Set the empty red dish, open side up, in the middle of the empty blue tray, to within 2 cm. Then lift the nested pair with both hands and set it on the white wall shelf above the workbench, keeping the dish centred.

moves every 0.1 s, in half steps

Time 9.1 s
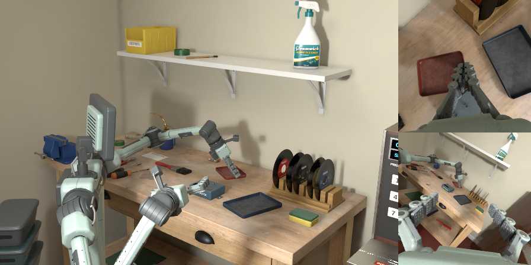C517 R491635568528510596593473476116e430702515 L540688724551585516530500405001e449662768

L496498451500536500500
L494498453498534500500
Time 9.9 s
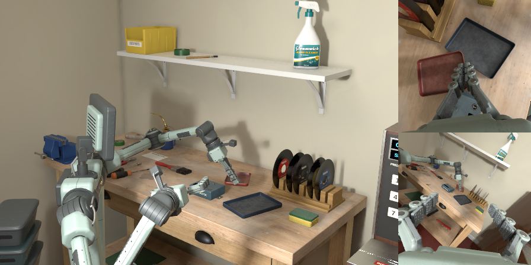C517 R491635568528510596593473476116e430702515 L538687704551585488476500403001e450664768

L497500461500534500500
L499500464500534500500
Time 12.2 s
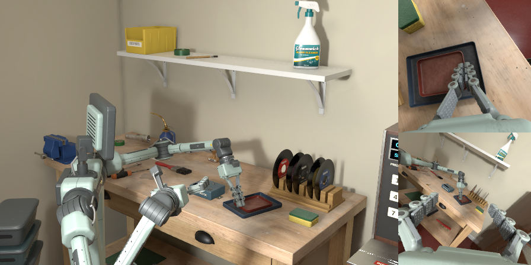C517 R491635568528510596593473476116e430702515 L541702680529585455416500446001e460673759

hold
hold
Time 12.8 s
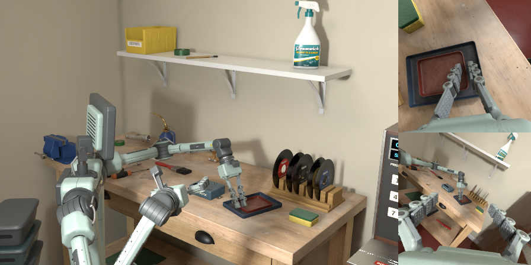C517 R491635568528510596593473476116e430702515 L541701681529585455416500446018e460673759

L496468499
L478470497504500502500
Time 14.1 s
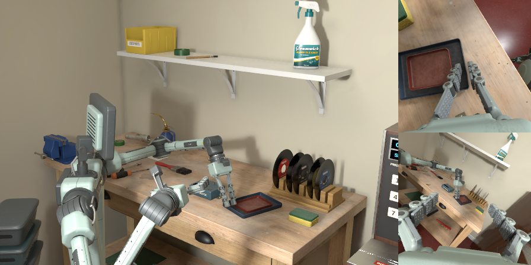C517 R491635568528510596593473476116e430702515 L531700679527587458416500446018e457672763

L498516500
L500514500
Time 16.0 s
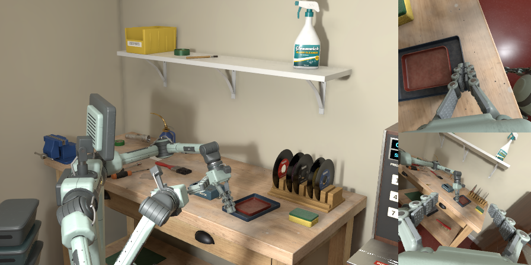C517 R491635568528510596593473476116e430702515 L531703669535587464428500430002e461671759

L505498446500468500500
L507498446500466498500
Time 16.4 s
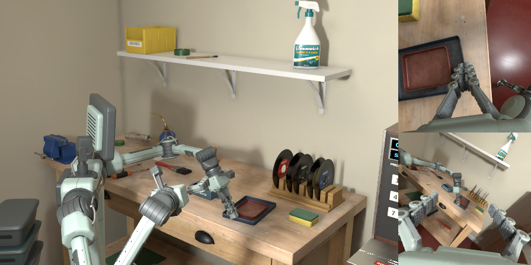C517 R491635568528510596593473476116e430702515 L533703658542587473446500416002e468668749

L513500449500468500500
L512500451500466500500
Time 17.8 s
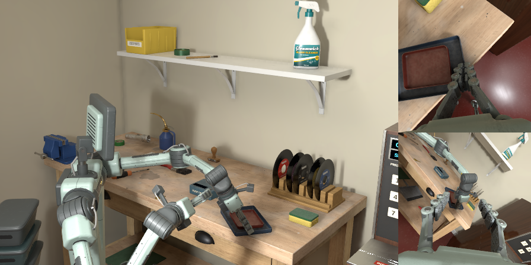C517 R499654580539513591578443475071e431717523 L545703629548587512524500403002e483660700

R529568542484508468466 L500496498
R527568542484508468500 L500480500
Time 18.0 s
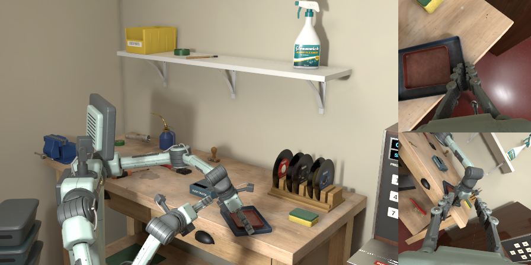C517 R503662585543513589569432476047e430724527 L545702629549587513524500403011e483660699

R529568542486508468500 L499460504
R529568542486508470500 L494452517501500494500
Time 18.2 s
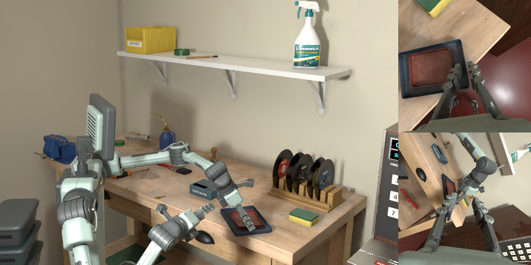C517 R506670589548512587560423478040e429731532 L544697630549586513524500403018e482658699

R529568540484508470500 L489456539502500486500
R527568542484508468500 L482478564505500476500
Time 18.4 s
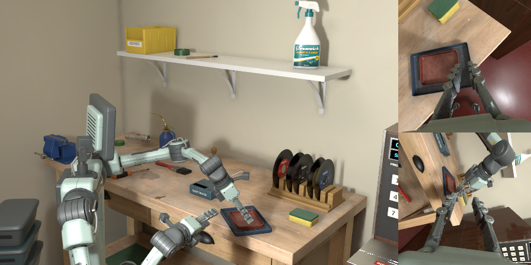C517 R509677594552511585549415481040e426736538 L543692635555582513524500403018e482655704

R527568542484510468500 L475502582508500471500
R529570542484510470500 L473512587508500469500
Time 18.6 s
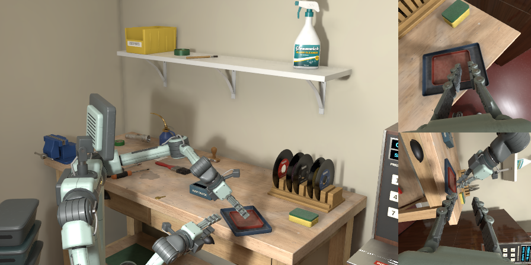C517 R511683598555509583540410483040e423742544 L540693642563576515524500403018e481655715

R529570542484508470500 L472512589508500469500
R527568542484508468500 L472514589510498469500e475502586
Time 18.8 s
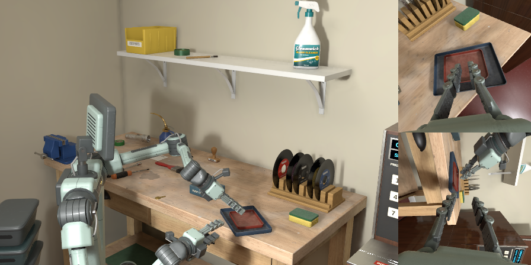C517 R515693604560506580525404489040e419747550 L536695654574565518524499403018e478656725

R527566540484508468500 L472514589510498471500e472502579
R526560536485508472500 L475512584508498473500e471508571
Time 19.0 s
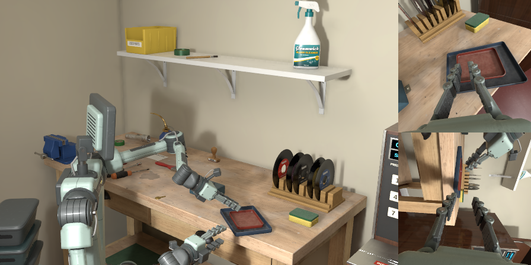C517 R518700608563503578513401494040e415751557 L533696664581555520524500403018e475656734

R522552531487506476500 L478512574507498475500e472510563
R515540524490504483500 L482508558506500481500e476510545
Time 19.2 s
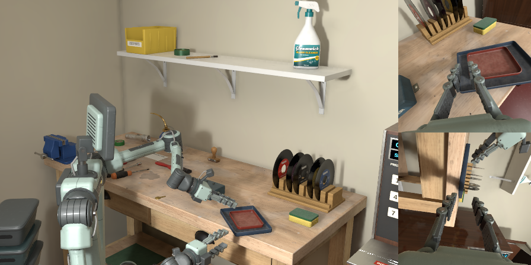C517 R521705611564501576504400498040e412753562 L531697672586547521524500403018e471657742

R510526515493504489500 L487504541504500486500e482508532
R505512507 L491504521503498492500e492502515
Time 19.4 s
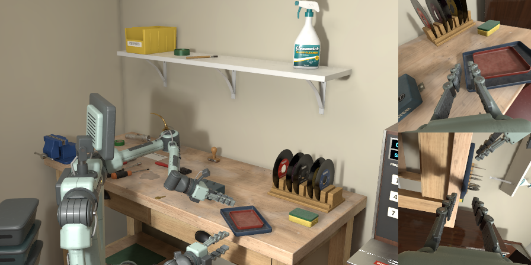C517 R521707613565500576500400500040e410754564 L530697675588543521524499403018e469658746

hold
R500500500500500500500
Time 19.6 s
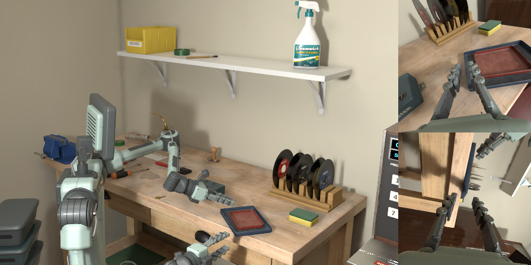C517 R522708613566500576500400500040e411754565 L529698676588542522524500403018e469658746

hold
hold
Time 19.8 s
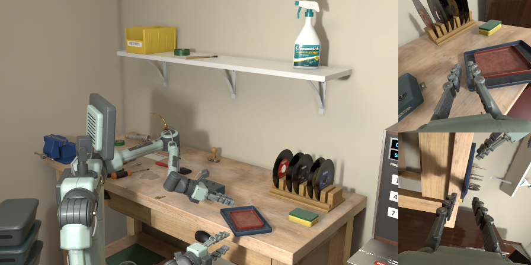C517 R522708613566500576500400500040e410754565 L529698676588542522525500403018e469658746

R511500511 L502508502
R521500525 L503516504
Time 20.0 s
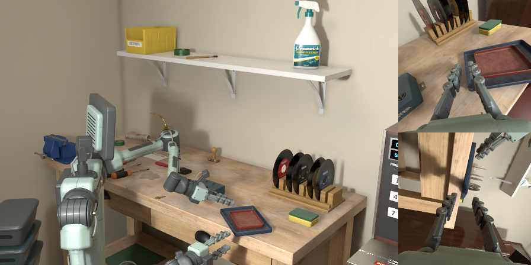C517 R523708615566500576500400500040e411754565 L530699676588542522525500403018e469659746

R530500534e533504522 L503520504
R535500541 L502516502
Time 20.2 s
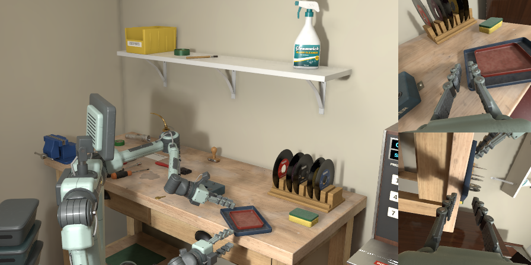C517 R526708618565500576500400500040e415755567 L530700676588542522525500403018e469660746

R535498541 L500514500
R530500534 L500514500
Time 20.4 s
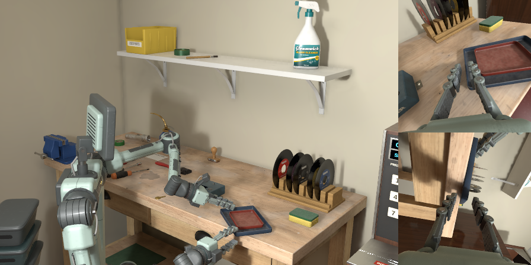C517 R531707623565500576500400500040e419755570 L530702676588542522525500403018e469661746

R523500525 L500512500
R516500516 L500510500
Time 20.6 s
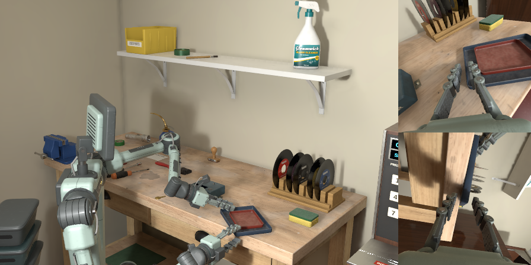C517 R533708626565500576500400500040e422755572 L530704676588542522525500403018e469662746

R507500509
hold
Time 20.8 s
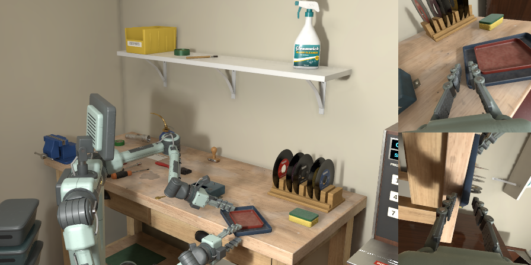C517 R533708627565500576500400500040e423755572 L530704676588542522525500403018e469662746

hold
R500500498500500500460 L500500500500500500482
hold
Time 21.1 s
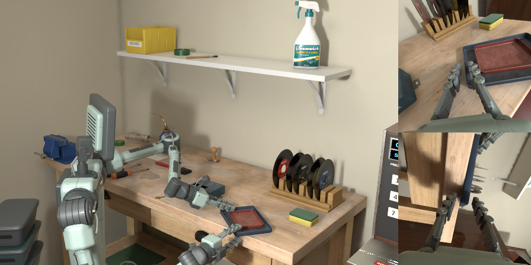C517 R533708627565500576500400500040e423755572 L530704676588542522525500403018e469662746

hold
hold
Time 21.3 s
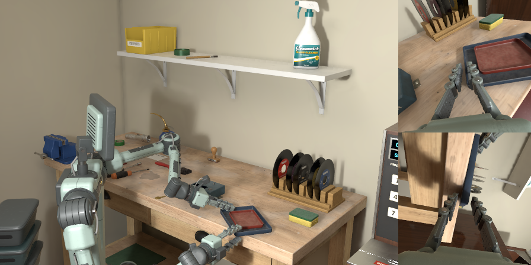C517 R533708627565500576500400500030e423755572 L530704676588542522525500403007e469662746

hold
hold
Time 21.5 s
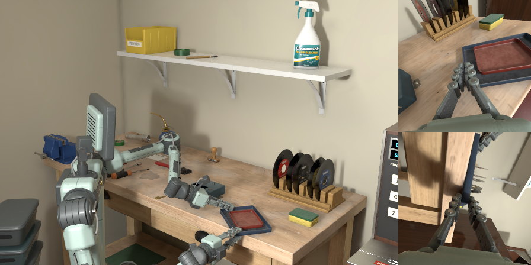C517 R533708627565500576500400500018e423755572 L530704676588542522525500403002e469662746

hold
hold
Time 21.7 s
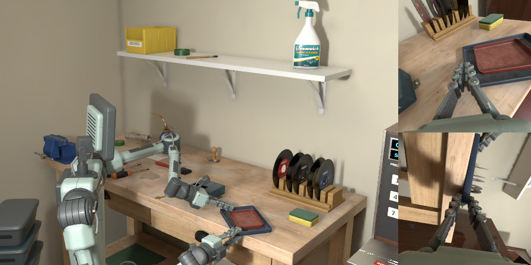C517 R533708627565500576500400500017e423755572 L530704676588542522525500403002e469662746

hold
hold
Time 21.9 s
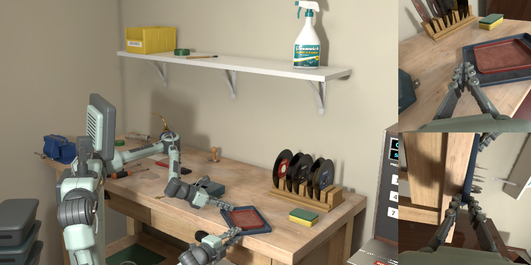C517 R533708627565500576500400500017e423755572 L530704676588542522524500403002e469662746

Re498496486
Re498486451
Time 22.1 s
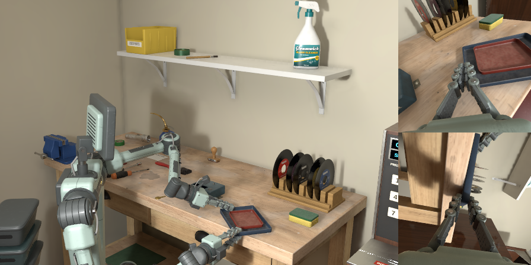C517 R534708627565500576500400500017e423754571 L530704677588542522524500403002e469662746

Re499476425
Re500468417
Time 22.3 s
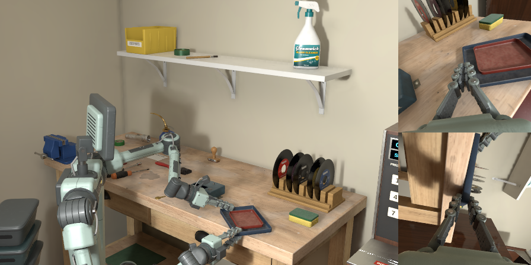C517 R534708627566500575500400500017e423752563 L530704677588542522524500403002e469662746

Re502462420
Re506458422
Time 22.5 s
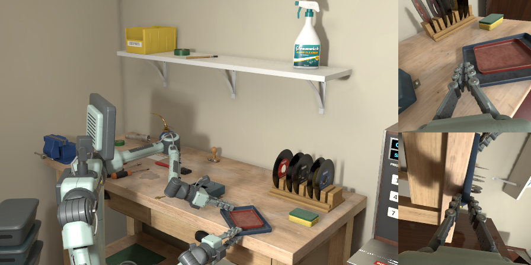C517 R534708627566500575500400500017e423748554 L530704677588542522524500403002e469662746

Re510454425
R498498500e511450429
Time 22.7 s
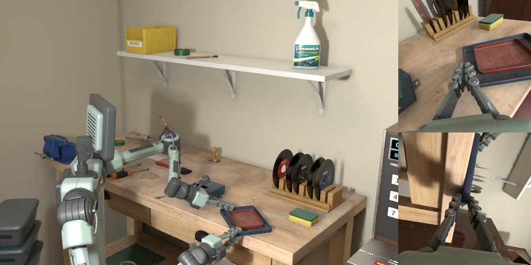C517 R534708627566500575500400500017e424743546 L530704677588542522524500403002e469662746

Re512446435
Re514444439
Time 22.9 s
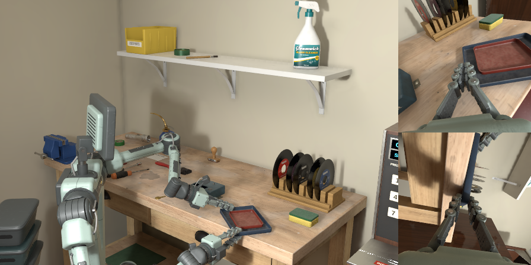C517 R534708627566500575500400500017e425737538 L530704676588542522524500403002e469662746

Re517442444
R500496502e516446452 L500498500
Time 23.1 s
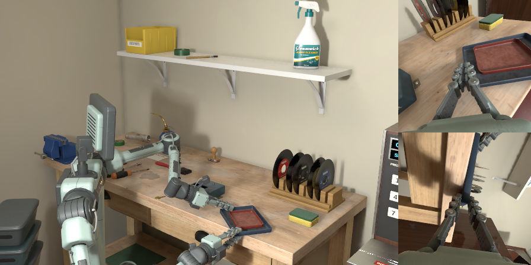C517 R534708627566500575500400500017e427731532 L530704676588542522524500403002e469662746

R498486504e515466476 L498486504
R497470508e513490496 L497470508
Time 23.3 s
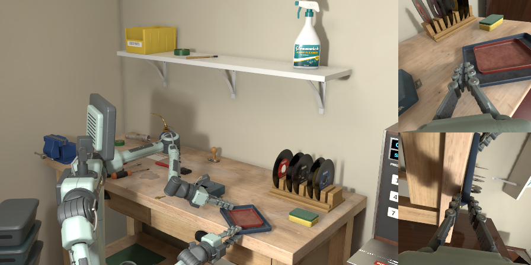C517 R533707627566501575500400500017e429727529 L530703677588543522525500403002e469661747

R494452513 L496452512
R494436517 L494436515
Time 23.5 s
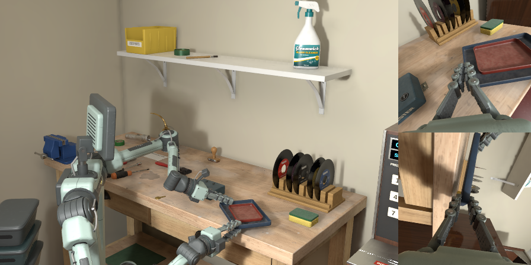C517 R533700628566501575501400501017e430727530 L529696678588543522524500403002e468659748

R491422523 L491422523e475458523
R490410529502496498500 L490410529e466450528
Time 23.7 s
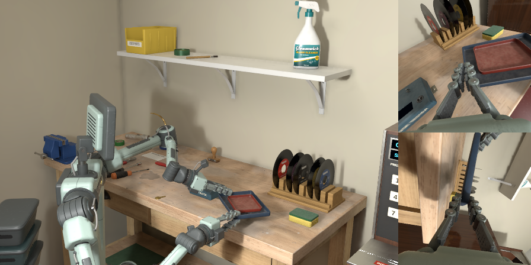C517 R532691631566501575501400501017e434729533 L528687681588543522524500403002e465655751

R490402533 L488404533
R487402537 L487404537500498500500
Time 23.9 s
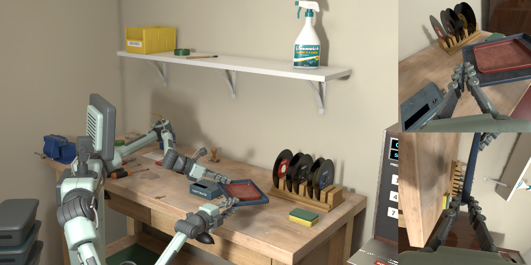C517 R531680635566501575501400501017e441728537 L527676685588543522525500403002e461649754

R485402540 L487404539
R485404542 L485406542500498498500
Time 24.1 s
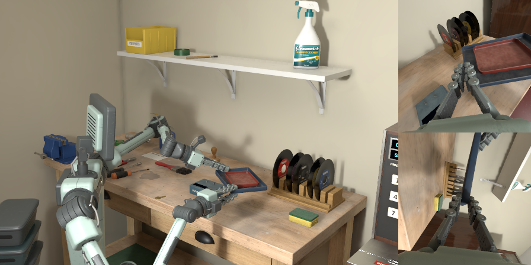C517 R529669639566501575501400501017e449727542 L525665689587543523525500403002e456646758

R484406546502494498500e574458534 L484408546e454468530
R484408548e574450534 L484408548
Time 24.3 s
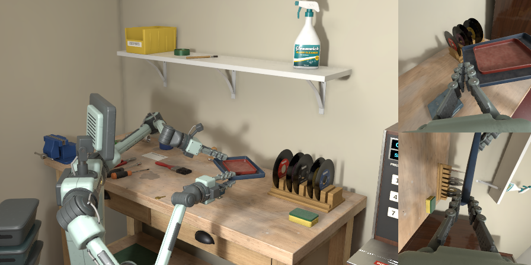C517 R528659645565501576501400501017e458722546 L523655694587543523525500403002e451642761

R482408548 L484408548500498498500
R482408548502496498500 L484410548
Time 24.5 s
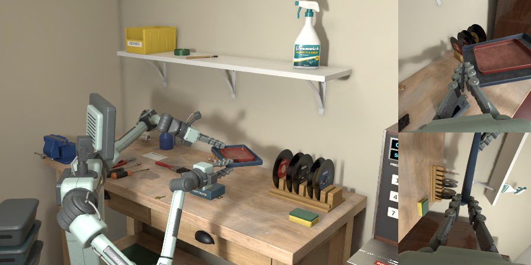C517 R526651649565501576501400501017e467716551 L522648698587543523526500403002e446640764

R484408548 L484410548
R484408548 L484410548500498500500
